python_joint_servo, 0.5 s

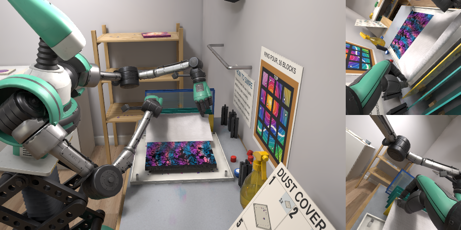R joints 49 6 -54 102 69 -50 -28, 392 238 130, -2 57 -82, 3 82 57, 0, tips 15 30 125, 18 43 123, 6 45 63, -10 43 56, -22 42 51. L joints 79 41 -50 71 90 -87 -79, 625 237 122, 25 12 -96, 11 98 15, 0, tips 13 -41 126, 17 -53 126, 6 -45 62, -10 -43 56, -22 -42 51. Torso joints 177. Base. Camera 443 -943 613, 4 92 -39, 100 -5 -2
right.servo_j([0.863, 0.104, -0.949, 1.775, 1.198, -0.880, -0.481])
right.gripper.move(0.000)
right.move_thumb(0.015, 0.030, 0.125)
right.move_index(0.018, 0.043, 0.123)
right.move_middle(0.006, 0.045, 0.063)
right.move_ring(-0.010, 0.043, 0.056)
right.move_little(-0.022, 0.042, 0.051)
left.servo_j([1.371, 0.718, -0.866, 1.233, 1.563, -1.521, -1.379])
left.gripper.move(0.000)
left.move_thumb(0.013, -0.041, 0.126)
left.move_index(0.017, -0.053, 0.126)
left.move_middle(0.006, -0.045, 0.062)
left.move_ring(-0.010, -0.043, 0.056)
left.move_little(-0.022, -0.042, 0.051)
torso.move(0.177)
base.move(0.000, 0.000, 0.000)

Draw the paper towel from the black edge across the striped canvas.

right.servo_j([0.892, 0.016, -0.979, 1.679, 1.229, -0.782, -0.513])
right.move_thumb(0.017, 0.052, 0.118)
right.move_index(0.021, 0.028, 0.115)
right.move_ring(-0.011, 0.042, 0.056)
right.move_little(-0.021, 0.042, 0.052)
left.servo_j([1.433, 0.761, -0.903, 1.192, 1.569, -1.572, -1.428])
left.move_thumb(0.017, -0.063, 0.118)
left.move_index(0.020, -0.030, 0.117)
left.move_middle(0.006, -0.045, 0.063)
left.move_ring(-0.010, -0.043, 0.055)
left.move_little(-0.021, -0.041, 0.051)
